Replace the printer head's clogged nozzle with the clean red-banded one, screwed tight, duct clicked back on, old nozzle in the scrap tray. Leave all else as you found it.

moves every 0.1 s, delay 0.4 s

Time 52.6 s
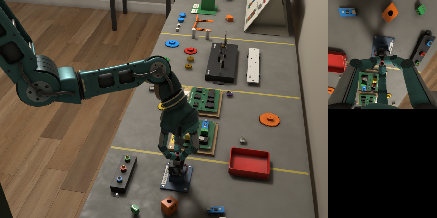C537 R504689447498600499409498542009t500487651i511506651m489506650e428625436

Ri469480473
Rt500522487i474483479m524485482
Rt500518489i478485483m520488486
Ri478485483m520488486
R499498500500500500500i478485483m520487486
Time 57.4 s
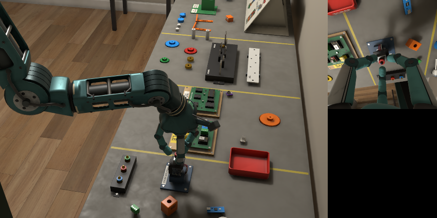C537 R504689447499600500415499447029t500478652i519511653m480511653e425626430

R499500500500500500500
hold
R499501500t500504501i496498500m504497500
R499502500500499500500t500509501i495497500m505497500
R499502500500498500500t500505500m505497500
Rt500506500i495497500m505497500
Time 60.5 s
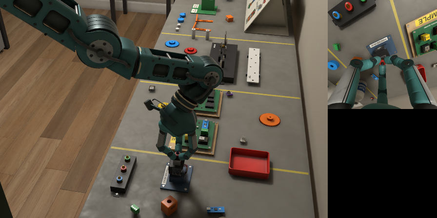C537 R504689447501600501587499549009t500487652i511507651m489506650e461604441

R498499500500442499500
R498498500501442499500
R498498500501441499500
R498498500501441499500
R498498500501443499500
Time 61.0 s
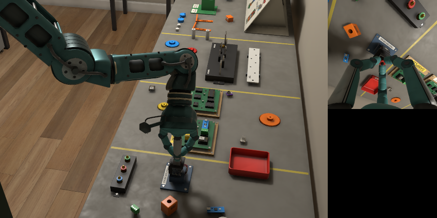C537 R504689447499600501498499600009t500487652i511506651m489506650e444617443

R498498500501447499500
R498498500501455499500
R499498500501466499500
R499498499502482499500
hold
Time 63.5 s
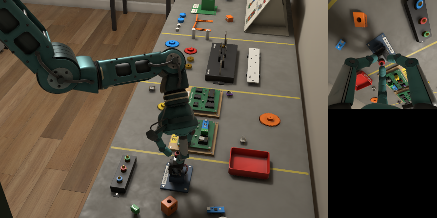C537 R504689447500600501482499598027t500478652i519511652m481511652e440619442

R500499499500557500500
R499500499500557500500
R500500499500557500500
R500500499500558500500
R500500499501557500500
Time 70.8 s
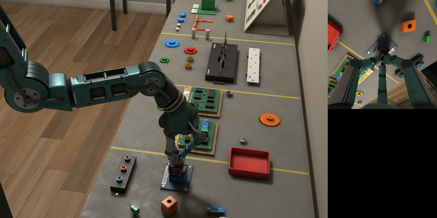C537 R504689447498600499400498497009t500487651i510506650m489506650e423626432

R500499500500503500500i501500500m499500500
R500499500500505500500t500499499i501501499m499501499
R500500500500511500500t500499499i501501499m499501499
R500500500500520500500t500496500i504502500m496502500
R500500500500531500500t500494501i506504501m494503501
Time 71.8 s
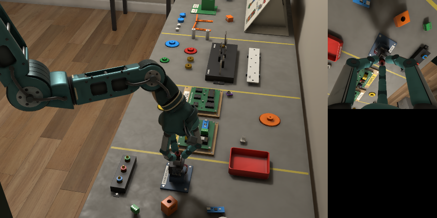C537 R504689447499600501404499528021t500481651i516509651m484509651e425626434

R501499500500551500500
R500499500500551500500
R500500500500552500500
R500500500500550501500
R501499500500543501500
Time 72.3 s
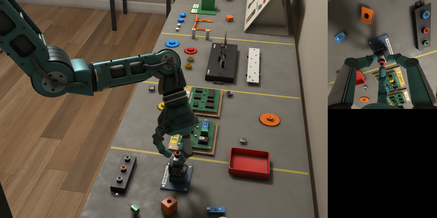C537 R504689447500600500463499593029t500477653i519511652m480511653e437621440

R501499500499534501500
R500500499499520500500
R500500499500507500500
R499500500
hold
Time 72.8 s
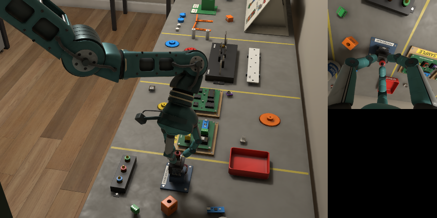C537 R504689447500600500550500587029t500477653i519511652m480511653e453610444

hold
hold
hold
R501500500
hold
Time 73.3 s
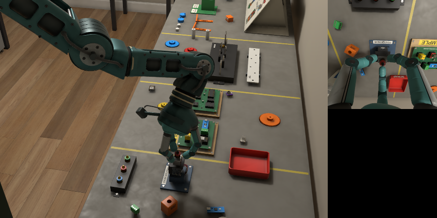C537 R504689447500600500565500576029t500477653i519511652m480511653e457607443

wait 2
Rt500506500i497498501m505497500
R501500500500499499500i492495501
Rt500506500i496498500
R499500500500499500500t500506500i495497500m505497500
R499500500t500504498i495497497m505497498
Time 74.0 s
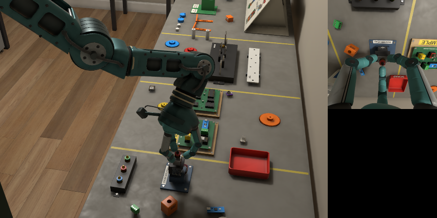C537 R504689447499600500564500577029t500477653i519511652m480511653e457607443

R500500500500498500500t500513493i482490490m517490490
R500500500500491500500t500520488i473484481m525486482
R500499500500482500500i474485482
R500499500500472500500i475485481
R500499500500463500500t500519489i475485482
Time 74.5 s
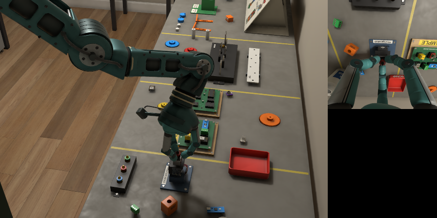C537 R504689447500600500563500577014t500485653i513508653m487508653e456607443

R500499500500455500500
R500499500500449499500
R500499500500447499500i474485481m523486483
R500499500500447500500t500521487i473484479m525485481
R500498500500447500500
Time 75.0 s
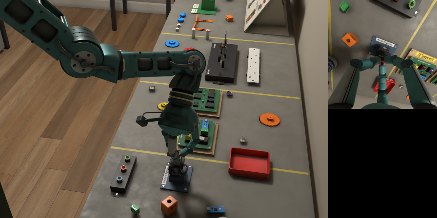C537 R504689447500600500527500596010t500487651i511507652m489507651e449613444

R500498500500447499500
R500497500500447499500i473484479
R500496500500448499500i472483478
R499497500500455499500t500521487i472483478m526485480
R500499499500466500500t500522487i471483478m526484480
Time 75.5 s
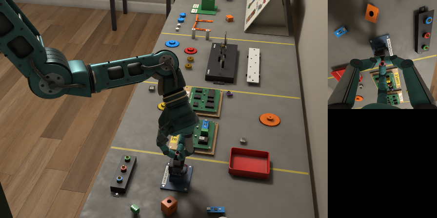C537 R504689447499600500436499577010t500487651i511507652m489506651e432623438

R501500499500481500500
hold
hold
hold
R500498500
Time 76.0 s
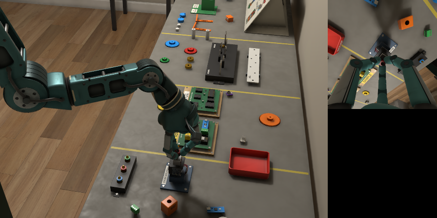C537 R504687447500600500400500503009t500487651i511506652m489506651e423626432

R500495500
R500490500t500521487i472483478m525485480
R500487500
R504487501500500499500
R511488502501500498500i472482477m526484480
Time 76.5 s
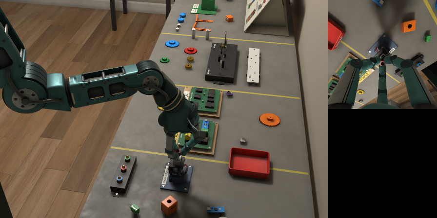C537 R505687447500600500400500497009t500487651i511506652m489506651e423626432

R525489505501501495500t500516491i477486484m520488487
R539491508502502491500t500515492i479486485m518488488
R549491511503503488500i479486485m518488488
R555489512503503487500t500516491i478486484m520487486
R557488513503503486500t500519489i475484481m522486484
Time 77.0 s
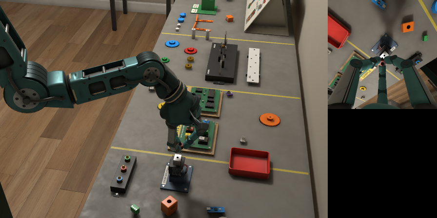C537 R507681448502600501400502497009t500487651i511506652m489506651e424626432

R556488512504503486500t500521487i473483478m524485481
R553490511504503487500t500522487i472482477m525484480
R550490510503503488500t500521487i472482477m525484480
R537493508503502490500i472482477m525484480
R524495506502501493500i472482477m525484480
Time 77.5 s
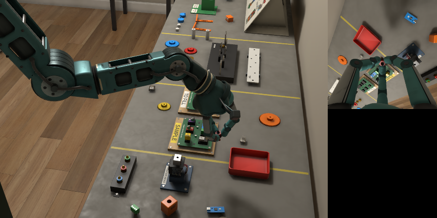C537 R534676453522597504403522503010t500487651i511506652m489507651e439620436

R511498502t500522487i472482477m525484480
Ri471482476m526484480
Ri471482476m526484480
Ri471482476m526484480
Ri472482476m525484480
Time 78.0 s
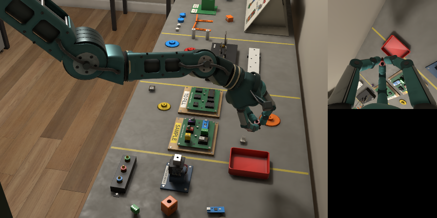C537 R557671457540591508409540508009t500487651i511506651m489506651e455610440

Ri472482476m525484480
Ri472482477m525484480
R500504500i472482477m525483480e500504500
R500511500i471481476m526483480e500511500
R500519500i471481476m525483480e500518500
R500525500i472481476m525483480e501520500
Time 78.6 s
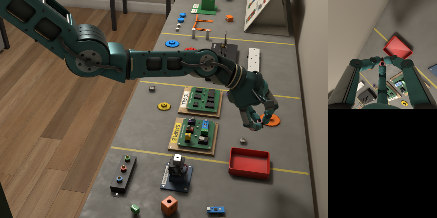C537 R558671458541591508409541509009t500487651i511506651m489506651e456609440

R500526500i472481476m525483480e501520501
R501523500i472481476m525483480e501519501
R500520501i472481476m525483480e500521500
R500521500i472481476m525483480e500522500
R500521500i472481476m525483480e500522500
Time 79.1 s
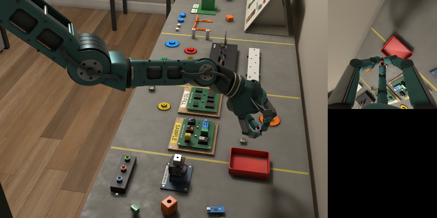C537 R557679458541591508409540509009t500487651i511506651m489506651e456615440

R500521500i472481476m525483480e500522500
R500517500i472481476m525483480e498523500
R500511500i472481476m525483480e497519499
Ri472481476m525483480
Ri472481476m525483480
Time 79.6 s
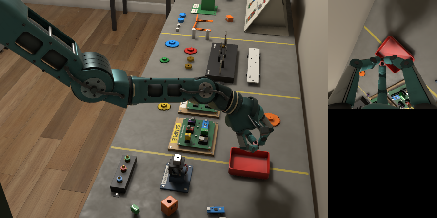C537 R557691458541591508409541509009t500487651i511506651m489506651e456627440

Ri472481476m525483480
Ri472481476m525483480
Ri472481476m525483480
R500502500i472481476m525483480
R500504501i472481476m525483480
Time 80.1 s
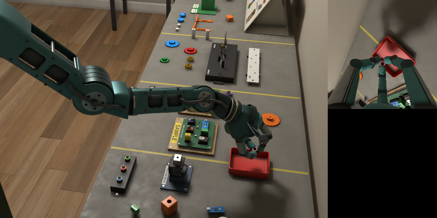C537 R558696458541591508409541509009t500487651i511506651m489506651e456634440

R500508502i472481476m525483480
R500513502i472481476m525483480
R500516502i472481476m525483480
R500515502i472481476m525483480
R500512502i472480476m525483480
R499508501i472480476m525483480
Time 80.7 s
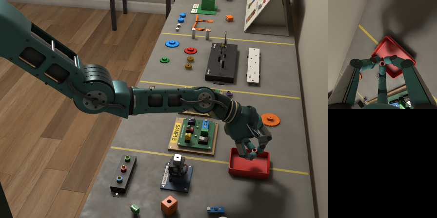C537 R558698458541591508409541509009t500487651i511506651m489506651e456633440

Ri472480476m525483480
Ri472480476m525482480
R500500500i472480476m525482480
R500501500500499500500i472480476m525482480
Ri472480476m524482480
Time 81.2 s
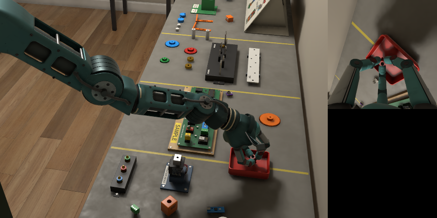C537 R558705459541591508409541508009t500487651i511506651m489506651e461628442

Ri472480476m524482480
Rt500512494i483488489m514489491
R500499499t500501499i498499499m502499499
Rt500499500i501500500m499500500
Rt500499500i501501500m499501500
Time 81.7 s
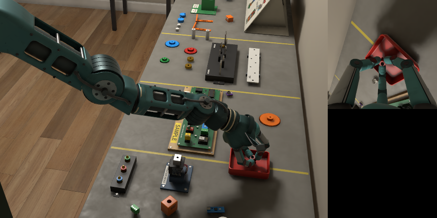C537 R557705459541591508409541508009t500487651i511506651m489506651e461628442

Rt500499499i501501499m499501499
Rt500498499i501501499m498501499
Rt500491500i508504500m493504500
Rt500490501i508505500m492505501
Rt500493501i507504501
hold
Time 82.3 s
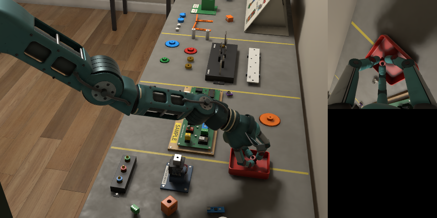C537 R558705459541591508409541508015t500485652i514508652m487508651e461629442

Rm499501501
hold
hold
hold
hold
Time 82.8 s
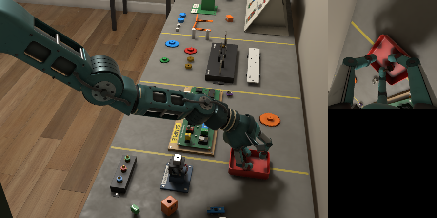C537 R557705459541591508409541508033t500475652i521512652m479512652e461629442

hold
R500498500e500498500
R500493500e500493500
R500486500e500485500
R500479500e498483500
R500473500e493486499
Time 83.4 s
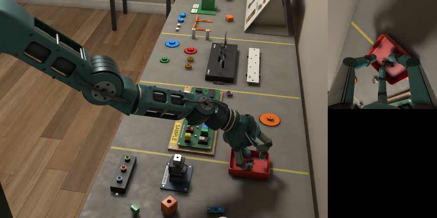C537 R557705459541591508409541508034t500475652i522513652m478513653e461629442

R499475500e494486499
R499479500e498482500
R500480500e500480500
R500481500e501479500
R500480500e500479500
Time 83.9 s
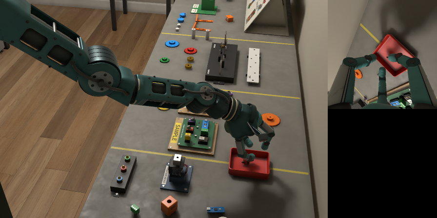C537 R558695459541591508409541508034t500475652i522513652m478513653e460622441

R500480500e500479500
R500481499e501478500
R500487499e506475501
Re505484501
hold
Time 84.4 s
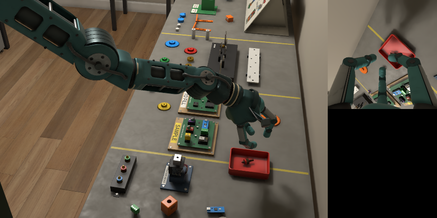C537 R558684459541591508409541508034t500475652i522513652m478513653e460612441

hold
hold
hold
R492500499501504501500
R481501498503507503500
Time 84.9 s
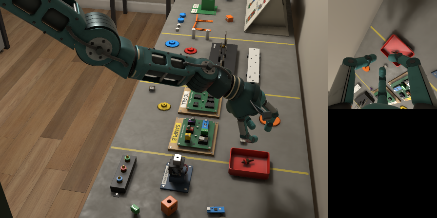C537 R557680459541591508409541508034t500475652i522513652m478513653e461603442

R465503496504511505500
R454502495505515507500
R445503494505519509500
R441502493505521510500
R439501493505522510500
R438500493504522510500
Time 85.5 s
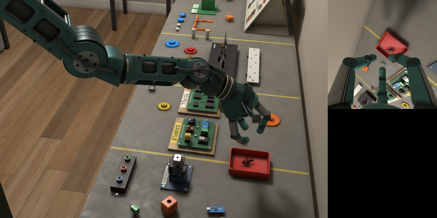C537 R550680458538592508409536518034t500475652i522513652m478513653e451612441

R439500493503523510500
R439501492503523510500
R440504492502524509500
R441510492501524509500
R444518493501524510500
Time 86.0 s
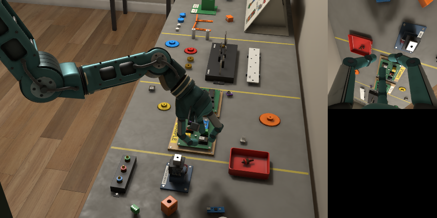C537 R517681455524597505418518554034t500475652i522513652m478513653e427624437

R448526494500523509500
R457529494499520508500
R466528495499516506500
R479524497499510504500
R490521499
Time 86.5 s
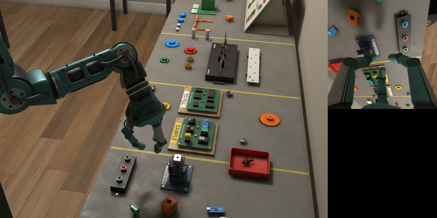C537 R484686451509600503446503584034t500475652i522513652m478513653e412628433

R498515500500501501500
R501510500
R501504500
R500501500
hold
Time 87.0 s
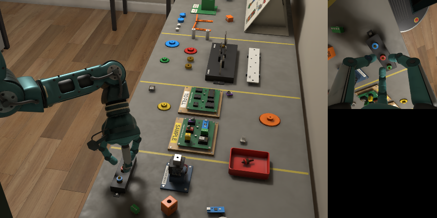C537 R468700449500600500468500595034t500475652i522513652m478513653e408629431

hold
hold
R500503500t500503500i496498500m504498500
R499506500t500509500i491495500m509495500
R499505500t500511501i490494500m510494500
Rt500503499i495497498m506497498
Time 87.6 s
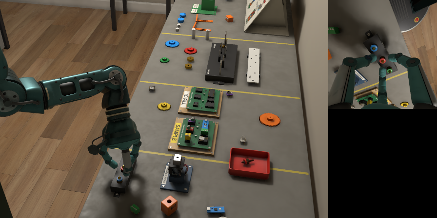C537 R468702449500600500468500595034t500475652i522513652m478513653e408628432

Rt500516492i480488487m521488487
Rt500524485i470483477m530483477
Rt500530481i465480470m535480470
Rt500530480i464479469m535480469
Rt500525485i470483477m529483477
